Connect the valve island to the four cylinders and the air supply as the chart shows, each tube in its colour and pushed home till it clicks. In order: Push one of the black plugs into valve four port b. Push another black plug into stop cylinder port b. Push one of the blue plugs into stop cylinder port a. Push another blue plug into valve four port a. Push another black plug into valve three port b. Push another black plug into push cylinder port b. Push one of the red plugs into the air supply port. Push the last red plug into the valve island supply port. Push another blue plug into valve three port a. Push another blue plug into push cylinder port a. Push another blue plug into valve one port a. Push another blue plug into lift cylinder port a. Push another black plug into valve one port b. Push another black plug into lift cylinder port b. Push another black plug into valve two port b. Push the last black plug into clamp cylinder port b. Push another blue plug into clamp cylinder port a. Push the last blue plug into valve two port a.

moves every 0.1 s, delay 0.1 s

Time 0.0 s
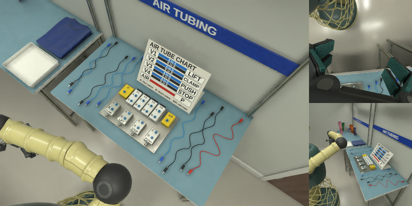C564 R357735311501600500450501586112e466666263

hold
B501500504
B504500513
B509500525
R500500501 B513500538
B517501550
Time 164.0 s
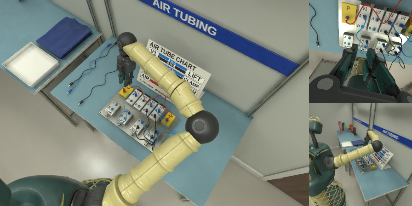C564 R461727394490597478575493434022e539671308

R486505557523499480500
R484508557524498481500
R484512557524497483500
R484516556524496483500
R484521554524496483500
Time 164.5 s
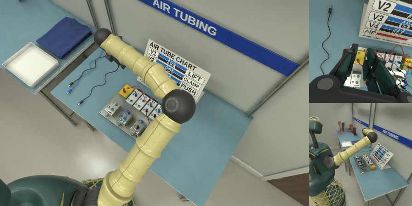C564 R454731424525595518573494432023e518658322

R483524553524496484500e461499528
R484530551522496486500
R487535549521497486500
R489538547519498487500
R489541545517498488515
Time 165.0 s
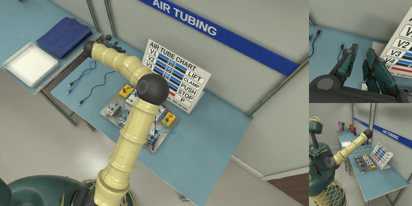C564 R446747455549568555576499435022e492659342

R491545542515498489500
R494548539514499490500
R497548535512499491500
R498545529509499493500
R501537520506500495500
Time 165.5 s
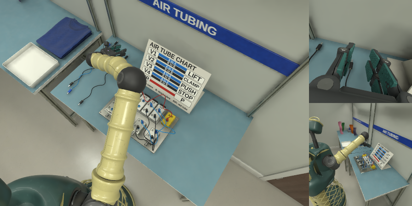C564 R444770475558545568577500436038e473676359

R502529513504500497500
R502519506
R502510502
hold
R500501500
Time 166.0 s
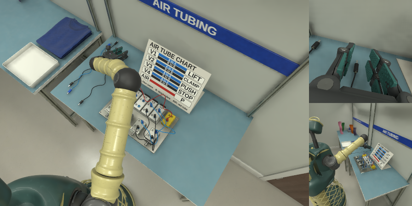C564 R444779479559541570577500436038e470683363

hold
hold
R501505500500499500492
R503511501500498500490
R505517503500497500500
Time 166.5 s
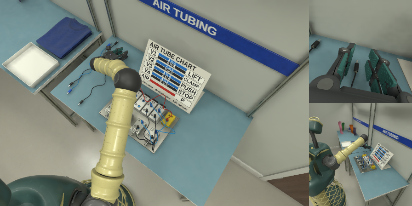C564 R445781479558541571577500437027e471685363

R505520503500497500497
R503519501
R501514500
R500510500
R500507500
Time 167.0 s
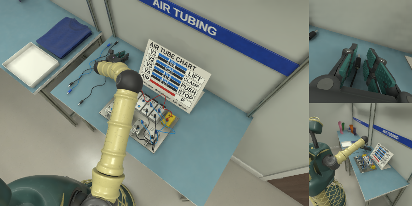C564 R446790480556541572579500439024e471690365

R500504500
R500502500500500500490
R500502500500500500476
hold
hold
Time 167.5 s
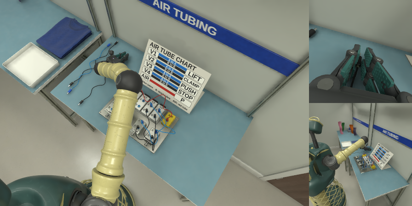C564 R447790480556540572579500439013e471691365

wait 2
R499495500499499500500
R499487499499497500500
R500469495499491498500
R501456489498484496500
R501450485498478495500e533453470
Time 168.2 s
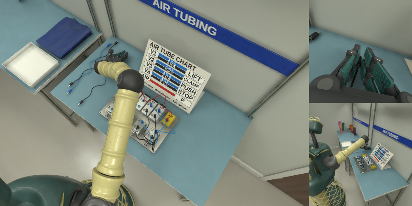C564 R446782479550540577585497447012e477680360

R501453483497474494500
R502457481497472493500
R502461479497471493500
R503464477497470493500
R503466475497469493500
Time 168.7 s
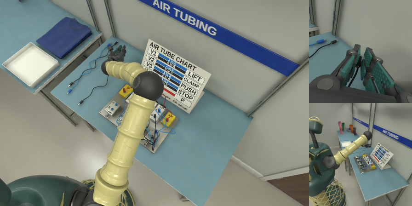C564 R447760470517540590598486488012e495663343

R504468473497469493500e547483454
R505471471497469492500e542485455
R505473469497468492500e537488457
R505475467496468492500e531490460
R507478465495468490500
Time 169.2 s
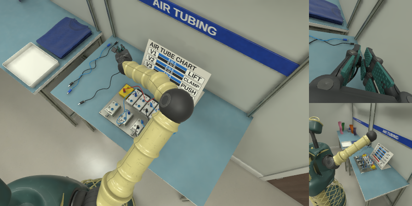C564 R449743453468547582583472548012e521653315

R508481464495469490500
R507483463496469489500
R507485463497469488500
R508487462497468487500
R508489461497468486500
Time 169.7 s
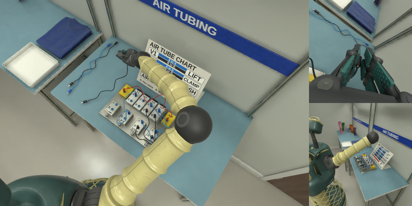C564 R452734433440561552537464586012e529650300

R507492462498469486500
R507493463500469485500
R507495464501468485500
R507495466502468486500
R506496469503468486500e498497499
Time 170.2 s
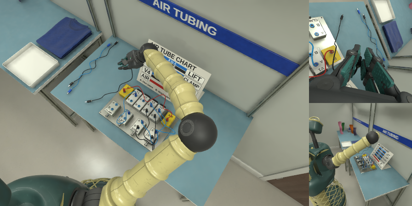C564 R456730413439577516475462589012e530647296

R506498471504468486500e497497500
R506500474505469486500e496496500
R505500476507469487500
R505502477508468487500
R506504480510469488500
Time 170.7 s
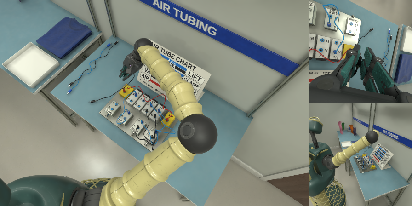C564 R460729398457590494423467554012e529646294

R505506482512470488500e502498492
R505509483513470489500
R505514485516471490500
R505519487519474491500
R504527488522477492500e519509479
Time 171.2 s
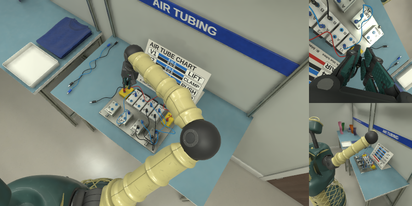C564 R462734389478597499403478502012e532646289

R504534490523479493500e522513478
R503540493522484495500e518513483
R501543495520489497500e513511489
R499537497514493499500e506506497
R498528498508497499500e501503503
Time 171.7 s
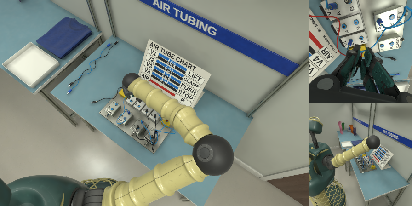C564 R464755385484593533408498462012e541652280

R499517499e499501505
R500508499501500500500e499500503
R500502500
hold
hold
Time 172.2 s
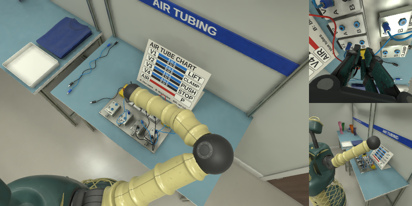C564 R464762384484591537408500460012e541652281

hold
R500507499
R500514499
R499519500
R500519500e499505510
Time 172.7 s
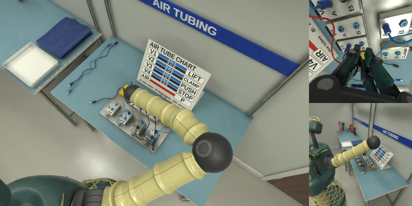C564 R464765384484591537408500460012e540652283

R500515499
R500511499
R499508500
R499507500
R500506500
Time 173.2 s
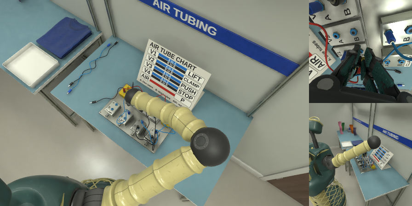C564 R464772384484591537408500461012e539653287

R500505499
R499503500
hold
hold
R500504500
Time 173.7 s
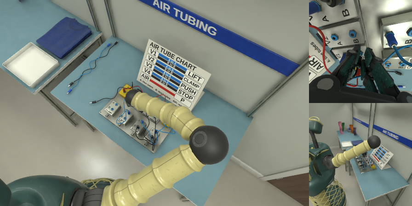C564 R464774384484591537408500461012e539654289

R500508500
R500510500
R500510500
R500511500
R500511500
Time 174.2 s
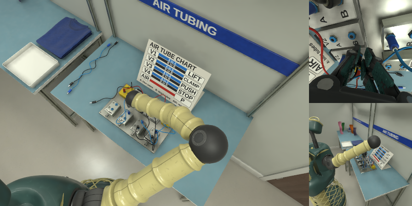C564 R464777384484591538408500461012e538654290

Re500505506
hold
hold
hold
R500502500
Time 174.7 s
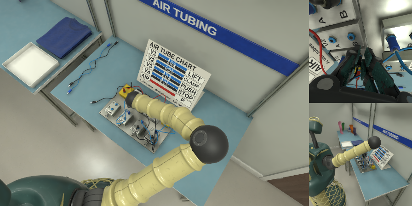C564 R464777384483591539408500460012e539655290

R500497500
R500496500
hold
hold
R499502500
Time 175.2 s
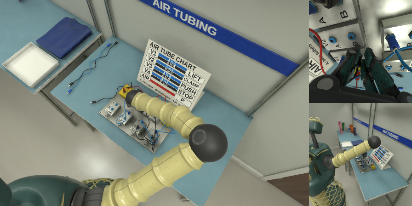C564 R464777384484592537408500460012e538655290

R499506500
R500507500
hold
R500507500498500500500
R499507500
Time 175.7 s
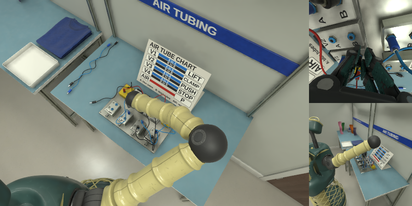C564 R464777384484591538408500460012e539654290

hold
R499506500
R499503500
R499500500498500500514
R500500500499500500510
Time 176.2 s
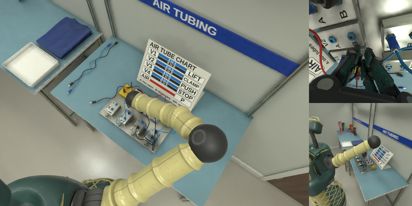C564 R464777384484591538408500461012e538654290

hold
hold
R500498499
R500493498
R501485497499500500500e505500490
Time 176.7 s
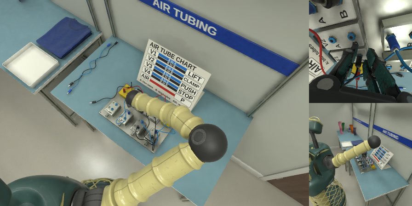C564 R464777384484591537408500461023e538654290

R501469497498500501500e511501479
R501453498497500502500e514502472
R499443500494501504500e513504474
R497440503491502506500e508503483
R493440504487505506500e500497494
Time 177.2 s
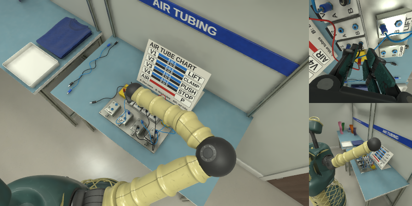C564 R464755383480593531408493462023e544655277

R491443504483508506500
R486450501479512506500
R481460498476516506500
R475473496474519505500e470478525
R470485496474521504500e469481528
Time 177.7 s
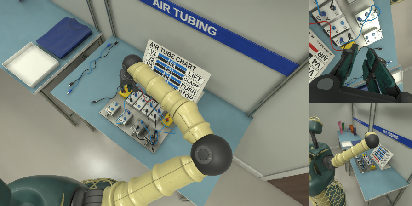C564 R458729384472596503404473489023e534645284

R464494497476523503500e468483530
R459500498477524503500
R454505500478524504500
R453510503480524505500
R453515505480525506500
